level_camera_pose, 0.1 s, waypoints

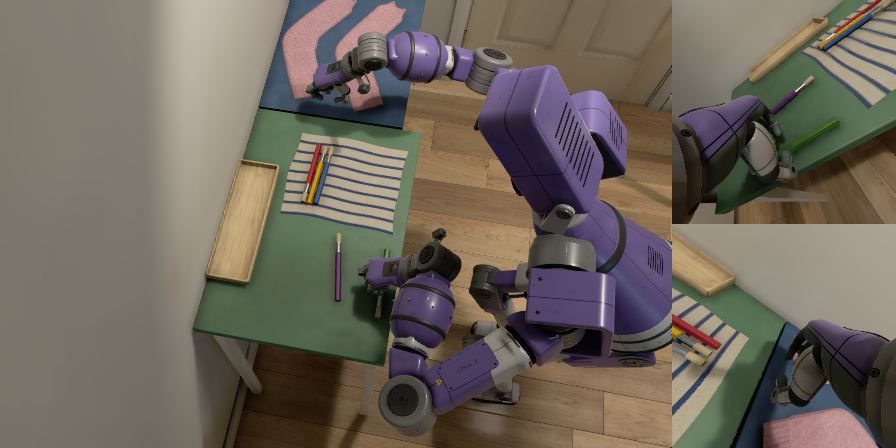R -39 1345 1001, 0 100 0, -98 0 22, 16, tips 17 25 106, 17 68 108, 7 44 74, -10 41 66. L 85 1381 516, 0 100 0, 99 0 -17, 15, tips 17 -26 107, 17 -68 108, 7 -44 74, -10 -40 66. Base. Camera 1402, -1 90 43, 100 2 0
R490836500500600500402500522016t500500500i500500500m500500500r500500500 L521845379500600500599500483015t500500500i500500500m500500500r500500500 B500500500

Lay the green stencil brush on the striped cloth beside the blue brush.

Ri500499500 L521846379500600500599500483015i500501500m500500499
